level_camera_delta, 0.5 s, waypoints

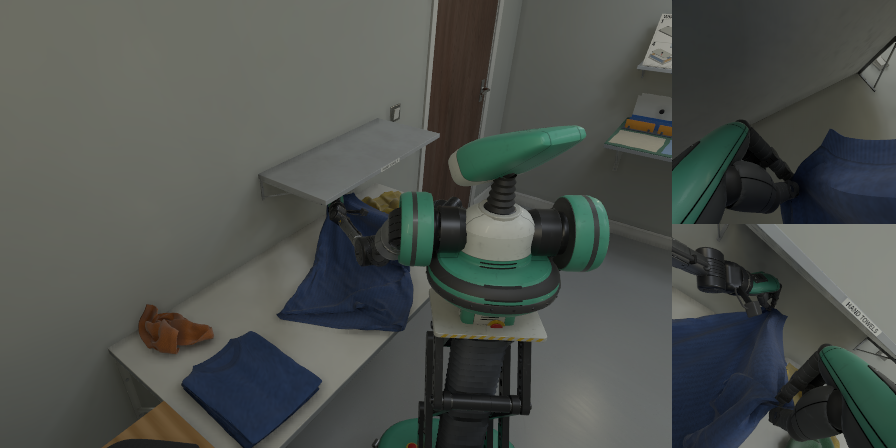R 257 961 1542, -25 92 31, -59 -40 70, 0, tips 15 36 125, 17 51 126, 6 45 63, -10 43 56, -22 42 51. L -20 961 1766, -12 55 83, 8 84 -54, 0, tips 16 -38 126, 17 -51 126, 6 -45 63, -10 -43 56, -22 -41 51. Base. Camera 1170, -1 53 85, 100 2 0

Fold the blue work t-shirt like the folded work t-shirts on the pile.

R477499514505500505500t503526489i505476488m500500500r500500500l500500500 L478498514502496500500t501473489i504523490m500500500r500500500l501500501 B500500500
